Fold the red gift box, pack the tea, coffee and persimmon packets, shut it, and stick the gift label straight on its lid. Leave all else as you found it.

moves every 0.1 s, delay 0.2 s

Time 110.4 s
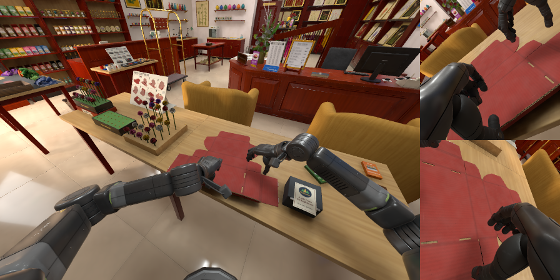C540 R556622349496600506444493582073t515503625i521591625m504590625r487591622l472593608e618593268 L507619332511597521455524414026t516482607i516425607m506457574r490460567l479461559e414600294 E502538

hold
hold
R498499500
hold
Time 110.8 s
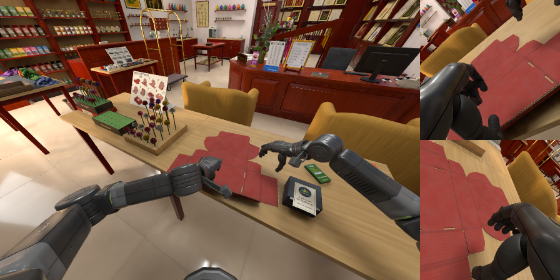C540 R566618349492599512447486584073t515503625i521591625m504590625r487591622l472593608e624589260 L507619332511597521455524414026t516482607i516425607m506457574r490460567l479461559e414601294 E502538

L500499499
hold
R498498498 L500498497
hold
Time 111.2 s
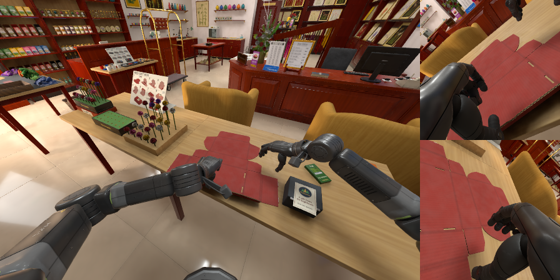C540 R566618349493599512447486584073t515503625i521591625m504590625r487591622l472593608e625589260 L507619332511597521455524414026t516482607i516425607m506457574r490460567l479461559e414601294 E502538

hold
R499499499
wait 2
Li500500501
Lt501502506i500495508m500500507r500500502
Lt503511514i501485516m499493527r500503514l501502509
Lt500521516i502475515m498467546r498485543l500497531
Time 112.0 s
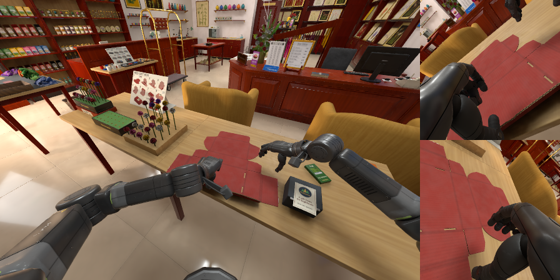C540 R566618349493599512447486584073t515503625i521591625m504590625r487591622l472593608e625589260 L507619332511597521455524414026t516482607i516425608m506457574r490460567l479461559e414601294 E502538

Lt497526510i504477508m498444542r494449552l496470547
Lt499520503i504487501m499450523r498434537l491442536
Lt499510500i503495500m500467505r500455513l493441511
Lt500503499m500486499r502477499l497467496
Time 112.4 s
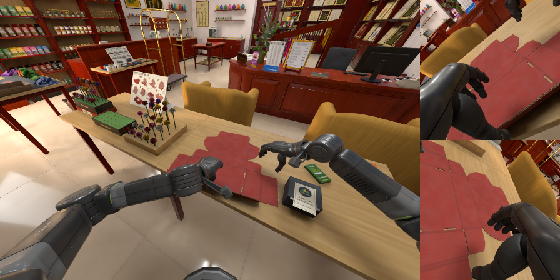C540 R566618349493599512447486584073t515503625i521591625m504590625r487591622l472593608e625589260 L507619332511597521455524414085t515506624i519397625m504416625r487431619l476447603e414601294 E502538

Lr501491498l500486494
hold
R495499493500504500500t500504500i500494500m500494500r500494500l500495501 Lt500490501i500505501m500506500r500505499l500507503
R488500482501511500500t500510500i500488500m500489500r500489500l500489501 Lt500484502i500510501m500512501r500512500
